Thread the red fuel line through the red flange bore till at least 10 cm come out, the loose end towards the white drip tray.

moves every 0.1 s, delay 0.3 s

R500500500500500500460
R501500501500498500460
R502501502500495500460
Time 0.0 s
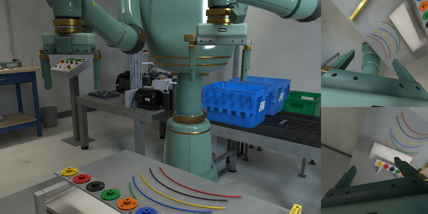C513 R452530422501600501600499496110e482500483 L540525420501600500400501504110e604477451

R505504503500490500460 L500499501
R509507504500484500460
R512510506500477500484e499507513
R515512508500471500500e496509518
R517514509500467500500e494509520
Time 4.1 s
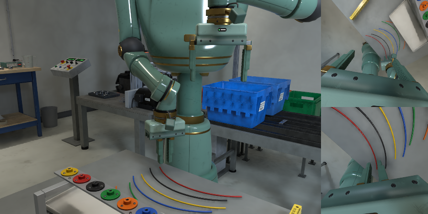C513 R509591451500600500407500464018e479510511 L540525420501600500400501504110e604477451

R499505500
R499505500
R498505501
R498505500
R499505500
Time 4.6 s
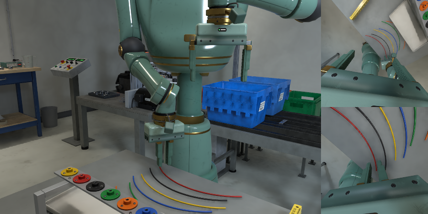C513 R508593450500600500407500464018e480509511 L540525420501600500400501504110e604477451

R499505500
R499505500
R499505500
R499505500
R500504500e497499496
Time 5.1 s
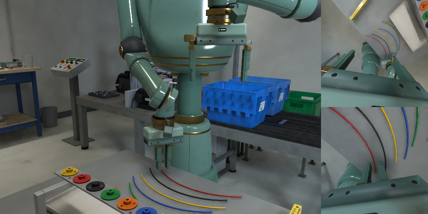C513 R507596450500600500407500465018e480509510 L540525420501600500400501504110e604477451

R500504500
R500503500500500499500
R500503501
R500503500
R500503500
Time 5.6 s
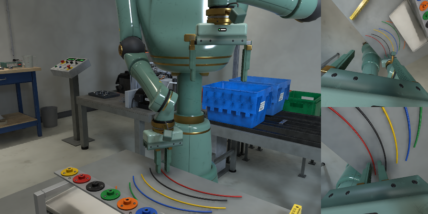C513 R507599450500600500407500464018e480509508 L540525420501600500400501504110e604477451

R500502500
R500503501
R500500500
hold
hold
hold
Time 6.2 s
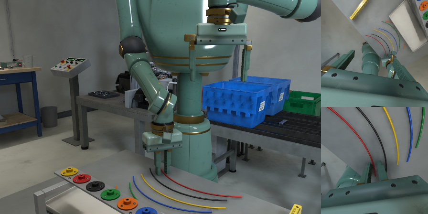C513 R507600450501600500406501465018e481509507 L540525420501600500400501504110e604477451

hold
hold
R500500501500500500482
hold
hold
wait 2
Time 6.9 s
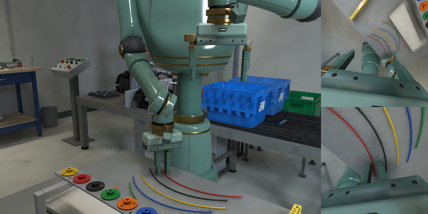C513 R507600450501600500406501465011e481509507 L540525420501600500400501504110e604477451

hold
R500496500499500500500
R500491500498500500500
R500483500497500499500
R500478499495500498500e496502521
R501474498490500497500e499502529
R502473497486500496500e498501534
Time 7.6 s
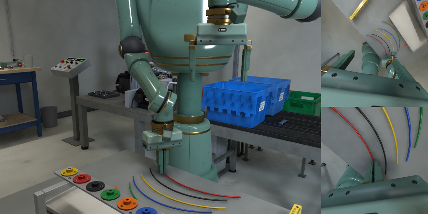C513 R507599450501600499406500465003e480509509 L540525420501600500400501504110e604477451

R501473496484500495500e494500536
R501473495482500493500
R501474495481500493500
R500475494481500493500
R498476492481500493500e487496525
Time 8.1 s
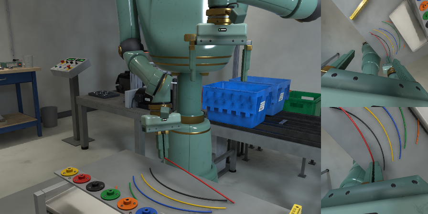C513 R508586449507598481406499465003e477510524 L540525420501600500400501504110e604477451

R495477489481501493500e485496521
R492478486481501493500e481496515
R489479483481502493500e470496506
R487479480481502493500e464497499
R483479477481503493500e470497496
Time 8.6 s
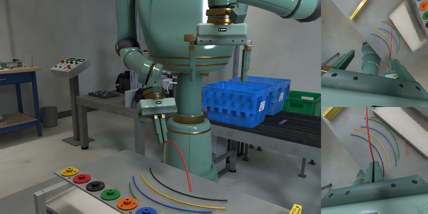C513 R507573445518585450406499465003e472508538 L540525420501600500400501504110e604477451

R479480473481503493500e479498495
R475482469481504494500e486499492
R471483466482505495500e490501488
R469484463482505495500e496502485
R465486460482504496500e503504482
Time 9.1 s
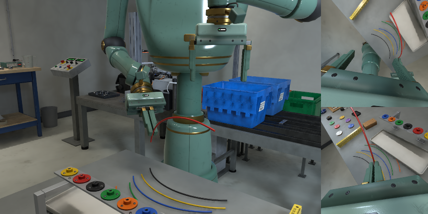C513 R499563434524562425405500470003e458506538 L540525420501600500400501504110e604477451

R464489459483504496500e511506478
R462492459485505497500e517507473
R463495459487504497500e521506466
R465499462490503498500e521504461
R468503465493502499500e518501457
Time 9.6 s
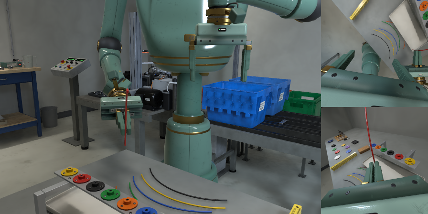C513 R482555414521532408402500478003e457508530 L540525420501600500400501504110e604477451

R474507472496501500500e512498459
R481508479497500500500e506496464
R487506486
R492503491
R496501496500501500500
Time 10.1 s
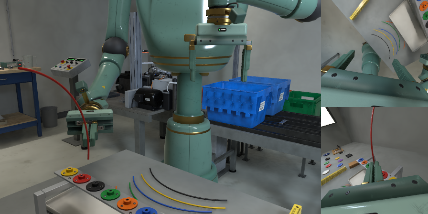C513 R465556395518515403402500482003e465509510 L540525420501600500400501504110e604477451

hold
hold
hold
hold
hold
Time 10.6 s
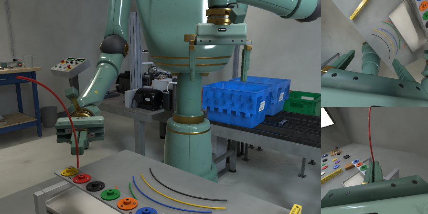C513 R461558391517514402402500482003e466508502 L540525420501600500400501504110e604477451

hold
hold
hold
R502501500
R503502499
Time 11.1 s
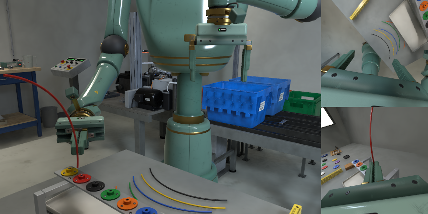C513 R461558391517514402402500483003e466508502 L540525420501600500400501504110e604477451

R504503498
R504503498
R504503498
R502503499
R501504499
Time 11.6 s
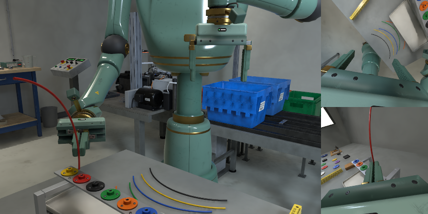C513 R462558390517514402402500483003e467508500 L540525420501600500400501504110e604477451

R500505500
R500504500e504498493
R500504500e504498494
R501504500e502498494
R500504501e500498495
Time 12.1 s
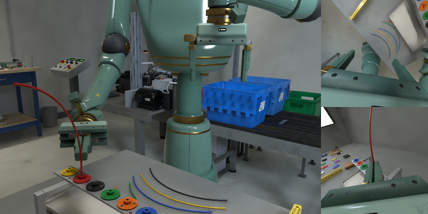C513 R463561390517514402402500483003e467507497 L540525420501600500400501504110e604477451

R499504500
R499505500
R499505500
R499505501
R499505500
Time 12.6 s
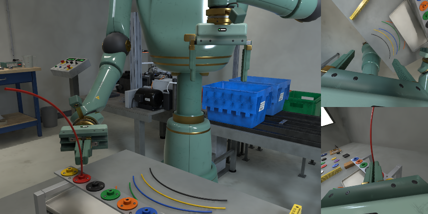C513 R463563390517514402402500482003e468506494 L540525420501600500400501504110e604477451

R499506501
R499505500
R500504500
R500502500
R500501501
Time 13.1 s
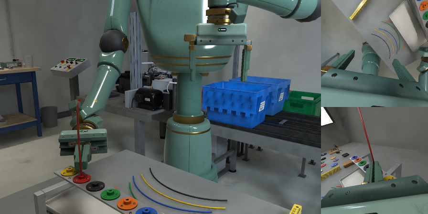C513 R463566390517514402402500483003e467504489 L540525420501600500400501504110e604477451

hold
hold
hold
hold
hold
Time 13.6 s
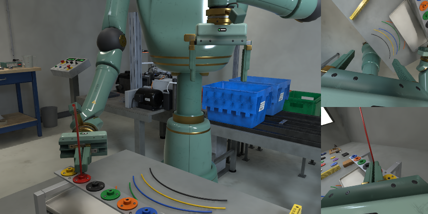C513 R463567390517514402402500482003e466502486 L540525420501600500400501504110e604477451

hold
R500500500500500500521
hold
hold
hold
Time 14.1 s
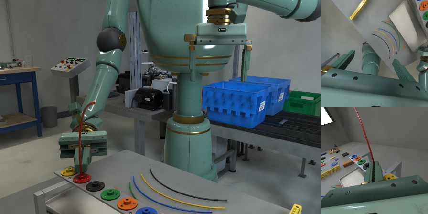C513 R463567390517514402402500482003e466502486 L540525420501600500400501504110e604477451

R500499501
Re505502502
hold
Re507499496
R499500500
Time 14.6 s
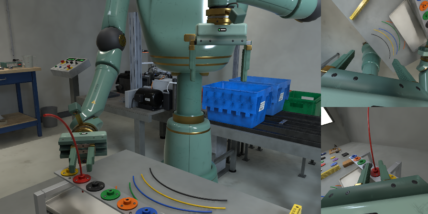C513 R463567390517514402402500482024e466502486 L540525420501600500400501504110e604477451

Re506498495
Re506498495
R500500501e506497494
Re504496494
hold
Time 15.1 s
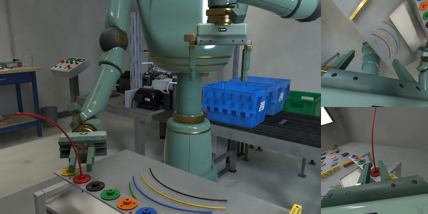C513 R463567390517514402402500482024e468502485 L540525420501600500400501504110e604477451

R500500500501500500500e503497494
Re503496493
R500500501e502496492
R500501501e500496493
Re500496493
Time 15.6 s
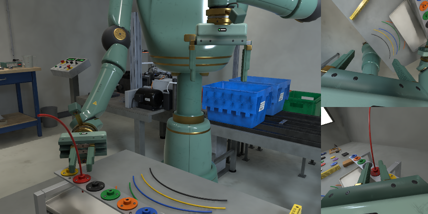C513 R463567390517514403402500482024e470500482 L540525420501600500400501504110e604477451

hold
Re499496493
R500500501
R501499499501500500500e503494490
R501497498504500502500e518490485
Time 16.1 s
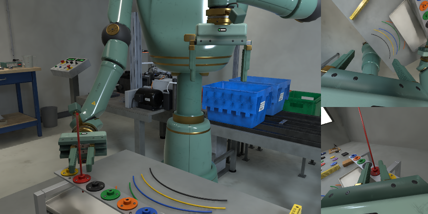C513 R463567390517514402402500482024e471498479 L540525420501600500400501504110e604477451

R502492495507500504500
R503486492511499507500
R503481490514500509500
R500476488515502509500e542463473
R500476489516503508500e526448462
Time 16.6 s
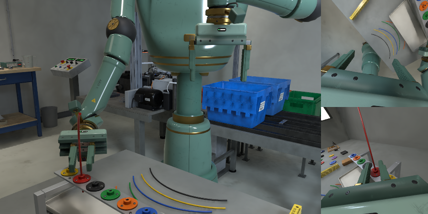C513 R463566389517519403402498482024e478494472 L540525420501600500400501504110e604477451

R503477489517503507500e513438458
R506478489517502507500e507438464
R506479489517502507500e504443473
R506480490516502506500e503452481
R504484492512502505500e501464488
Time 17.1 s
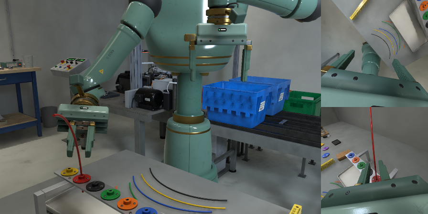C513 R464555384510546412402489483024e495472456 L540525420501600500400501504110e604477451

R501490495508501504500e501478494
R499495497e499490497
hold
hold
hold
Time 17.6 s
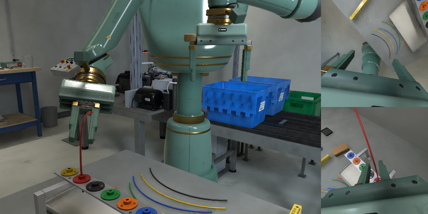C513 R467547379502565424403483482024e497451448 L540525420501600500400501504110e604477451

hold
hold
R500498500
hold
R500499501
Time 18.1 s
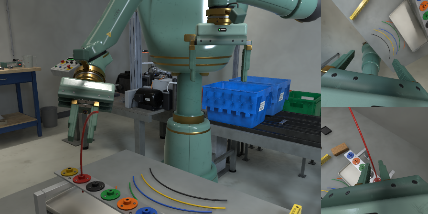C513 R467547379502566425403483482024e496450447 L540525420501600500400501504110e604477451

hold
hold
hold
hold
hold
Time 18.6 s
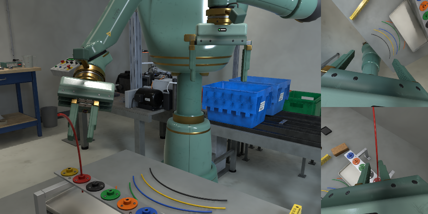C513 R467546379502566425403483482024e496450447 L540525420501600500400501504110e604477451

hold
hold
hold
hold
hold
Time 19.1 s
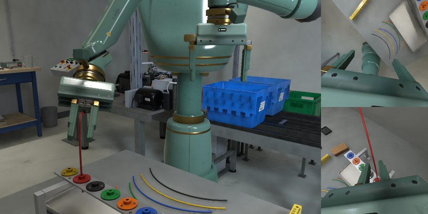C513 R467546379502566425403483482024e496450447 L540525420501600500400501504110e604477451

hold
hold
hold
R500499500500500500476
hold
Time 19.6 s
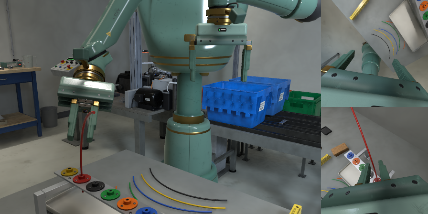C513 R467546379502566425403483482024e496450447 L540525420501600500400501504110e604477451

hold
hold
hold
R501501502498500502500e500501500
R502502504496499504500e501503501
R503504508492498506500e500507502
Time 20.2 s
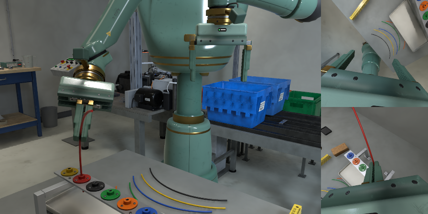C513 R467546379502566425403483482003e496450447 L540525420501600500400501504110e604477451

R503506511488497508500e500514504
R501507512484497507500e498523506
R500507512483496505500
R498508512482494502500
R496509511482494499500
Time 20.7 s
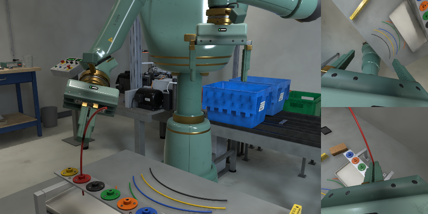C513 R468548382499558419405473482003e496453448 L540525420501600500400501504110e604477451

R495510509482494496500e480540516
R494510508484494494500e480542520
R495511507489495493500e482535519
R496510505494497493500e485525514
R497510502497499493500e488519512
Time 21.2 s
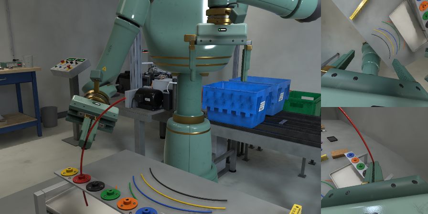C513 R466552387505531405407466484003e490469453 L540525420501600500400501504110e604477451

R497511501498500494500e489517512
R496512501499500494500e488517512
R497512501500499494500e487516513
R497511501500499494500e486516514
R497511501499500494500e485517516
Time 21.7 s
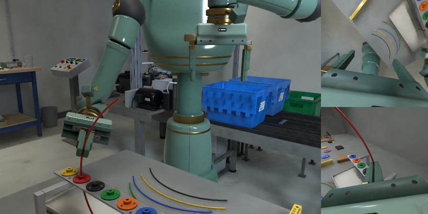C513 R465558389513518402405475483003e482483461 L540525420501600500400501504110e604477451

R497511501499500494500e484516516
R497510501500500495500e484514516
R498506501500500497500
R498503502
hold
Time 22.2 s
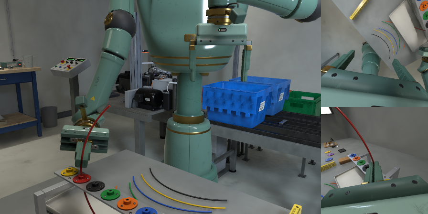C513 R464564389516514402403486482003e475492469 L540525420501600500400501504110e604477451

hold
R500500500500500500500
hold
hold
hold
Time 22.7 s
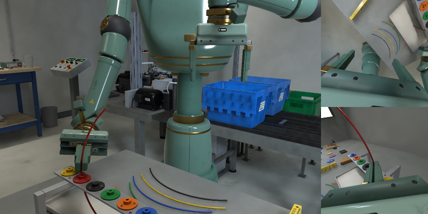C513 R463565389517513402402489482003e472494472 L540525420501600500400501504110e604477451

hold
hold
hold
hold
R500500500500500500531
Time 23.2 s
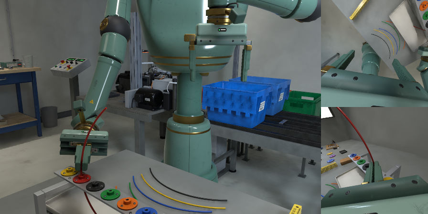C513 R463565389517513402402489482003e471494472 L540525420501600500400501504110e604477451

hold
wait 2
R500499501
R499499506
R497498512501501500500
R495495522e526491491
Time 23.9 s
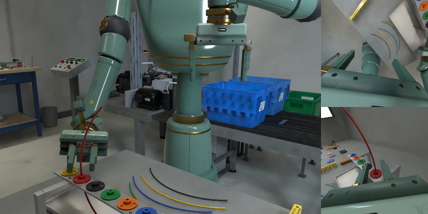C513 R463565389517513402402489482034e471494472 L540525420501600500400501504110e604477451

R495491531
R495489537500500501500
R495489537
R496492529
R497495519
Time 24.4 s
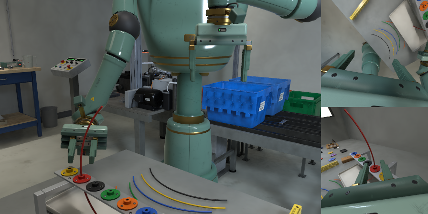C513 R461563397516515402402489482034e480491469 L540525420501600500400501504110e604477451

R498497509
hold
hold
hold
hold
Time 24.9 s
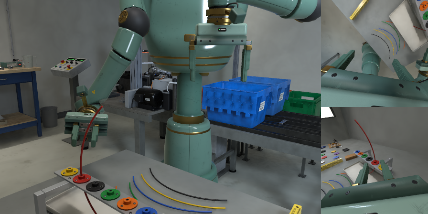C513 R459560410516515402402489482034e486489468 L540525420501600500400501504110e604477451

hold
hold
hold
hold
hold
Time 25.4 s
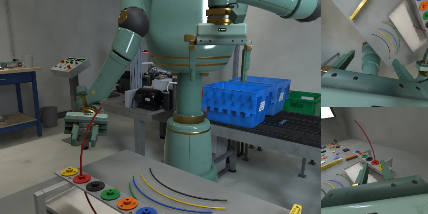C513 R459560410516514402402489482034e486489468 L540525420501600500400501504110e604477451

hold
hold
